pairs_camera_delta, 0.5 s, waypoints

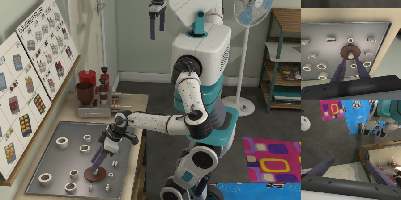R 39 -374 2214, -1 85 52, -37 48 -79, 128. L -229 263 1620, -51 74 44, 4 53 -85, 38. Base. Camera 1128, 1 -85 -52

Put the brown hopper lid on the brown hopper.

R: position x=+0 y=+0 z=+0 | L: position x=+0 y=+21 z=+12 rotation rx=-0.5 ry=+0.0 rz=+0.0 | base forward=+0 left=+0 turn_left=+0.0
